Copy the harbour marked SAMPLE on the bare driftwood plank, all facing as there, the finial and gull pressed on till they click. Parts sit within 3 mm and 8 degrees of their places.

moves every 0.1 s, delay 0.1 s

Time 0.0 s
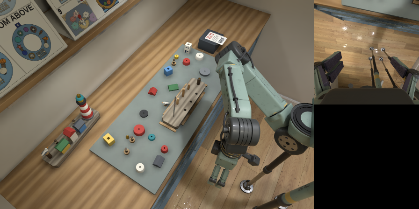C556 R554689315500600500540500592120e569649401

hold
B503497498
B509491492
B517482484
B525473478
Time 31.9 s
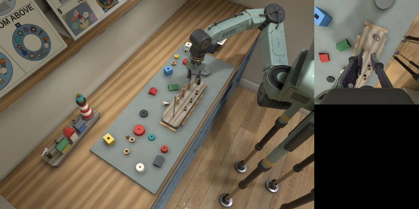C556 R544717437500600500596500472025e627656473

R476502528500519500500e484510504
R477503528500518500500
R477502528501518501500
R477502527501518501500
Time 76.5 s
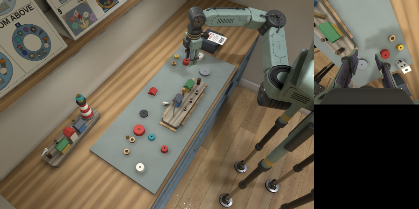C556 R544713470500600499466501594047e633665475

R504501554501530500500e499499500
R504502554501530500500e496499500
R503502554501531500500e494499500
R503503552501529500500e490500501
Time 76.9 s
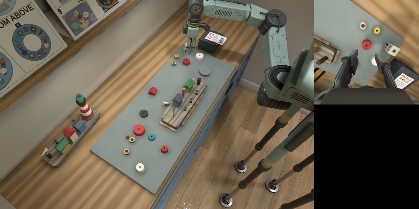C556 R546714494500600499510501599047e633665475

R503508547501524500500e488505503
R502514539501518500500e489507503
R501517522501510500500
R500515507
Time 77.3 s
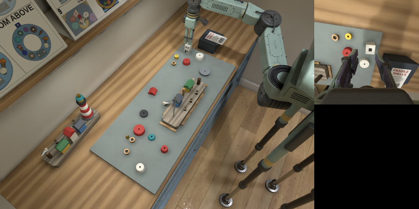C556 R547717514500600499545501589047e628667476

R499509501
R499503500
hold
hold
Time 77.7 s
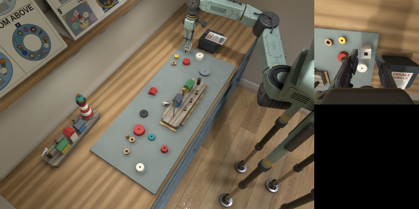C556 R547721516500600500548500588047e628669477

hold
hold
R500501500
hold
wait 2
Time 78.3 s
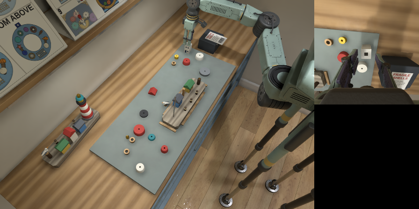C556 R547721516500600500548500588047e628669477

R500505499
R500511498
R500517499
R500520500
R500519500
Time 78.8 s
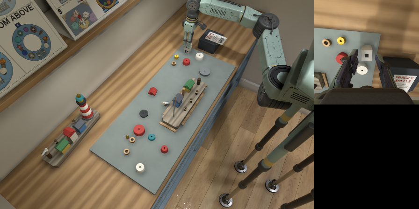C556 R547726516500600500548500588047e629671477

R500514500e502503500
R500507500e501501500
Re500500500
hold
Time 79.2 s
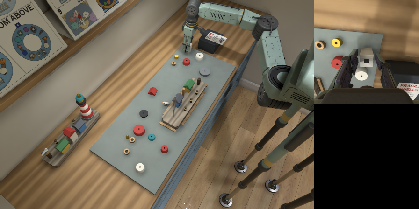C556 R547732516500600500548500588047e629674477

R500500500500500500472
hold
hold
hold
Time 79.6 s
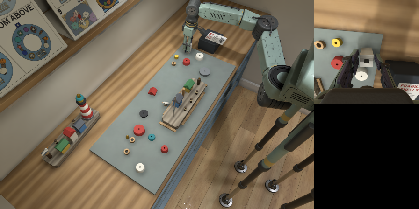C556 R547732516500600500548500588040e629674477

hold
hold
hold
hold
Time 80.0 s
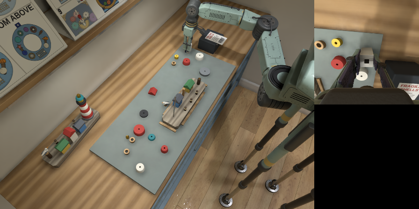C556 R547732516500600500548500588031e629674477

hold
hold
R500493499
R499486496500499500500
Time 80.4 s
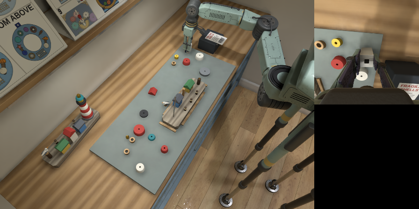C556 R547732516500600500548500588031e629674477

R497480484500494500500
R495477470500488500500
R494479459500482500500e506487497
R493483452500477500500e506488497
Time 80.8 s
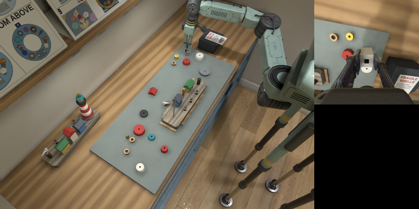C556 R546723507500600500537500593031e630670477

R493485449499475500500e505490497
R492486449499475500500
R492487449499474500500
R492487448499474499500e492496500
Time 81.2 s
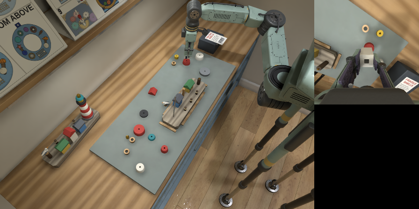C556 R543716485499600501501499600031e633666475

R492486448499474499500e490492499
R492486448499475500500e488493499
R492487448499475500500e485496500
R492487449499475500500e481496500
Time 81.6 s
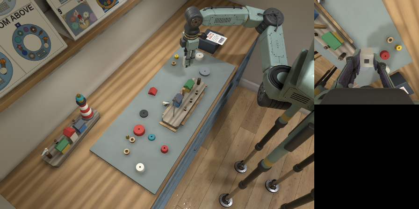C556 R540711463500600500464499593031e629663475

R492486449499475500500e477494499
R492486448499475500500e475495499
R492487449499475500500e472495498
R492489451499476500500e470494496
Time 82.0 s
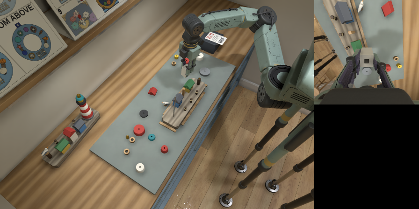C556 R536705441500600500432500573031e620661475

R493496457499482500500e473496496
R495504467500489500500
R497511481499494500500
R499513493499498500500
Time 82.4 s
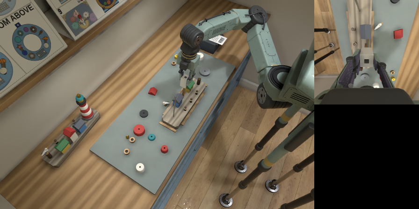C556 R534704424500600500416500555031e609659473

R500508499
hold
hold
hold
R500502501
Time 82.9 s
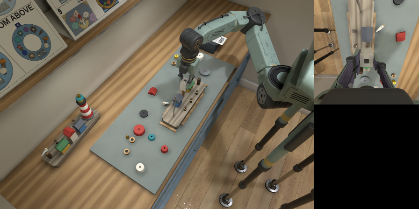C556 R534707423500600499416500554031e607661474

R500504501
R500505501
R500504500
R500504500
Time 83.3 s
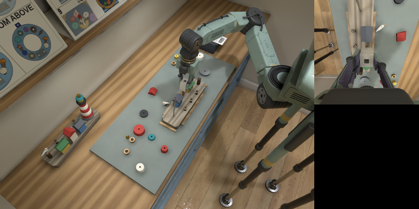C556 R534709424500600499416500555031e608662474

R500504500
R500504500
R500504500
hold
